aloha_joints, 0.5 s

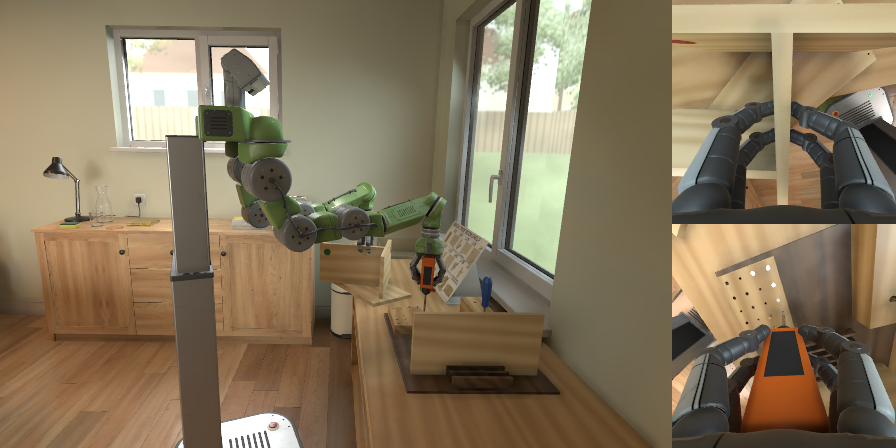R joints -5 28 55 20 47 -133 89, 621 -164 913, -4 -4 -100, 81 -58 -1, 29, tips 20 -22 144, 18 23 145, -18 26 146, -18 -25 146. L joints 8 13 59 37 52 -137 99, 591 267 907, 3 1 -100, -58 -82 -3, 7, tips 18 10 144, 18 -13 146, -18 -12 145, -18 11 144. Torso joints 683. Base. Camera -108 -1220 1362, 34 92 -20, 94 -35 1
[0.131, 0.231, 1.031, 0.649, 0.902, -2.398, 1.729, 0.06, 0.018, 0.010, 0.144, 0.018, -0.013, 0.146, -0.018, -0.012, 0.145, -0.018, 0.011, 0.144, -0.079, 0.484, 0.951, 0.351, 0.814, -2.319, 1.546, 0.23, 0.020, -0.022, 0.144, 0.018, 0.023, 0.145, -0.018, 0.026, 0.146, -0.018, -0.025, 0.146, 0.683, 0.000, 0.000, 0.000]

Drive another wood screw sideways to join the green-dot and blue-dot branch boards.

[0.128, 0.235, 0.980, 0.642, 0.890, -2.364, 1.706, 0.00, 0.018, -0.021, 0.123, 0.018, 0.037, 0.106, -0.018, 0.035, 0.108, -0.018, -0.035, 0.109, -0.079, 0.495, 0.924, 0.351, 0.803, -2.300, 1.533, 0.11, 0.019, 0.012, 0.126, 0.019, -0.026, 0.113, -0.018, -0.025, 0.114, -0.017, 0.025, 0.115, 0.681, 0.000, 0.000, 0.000]
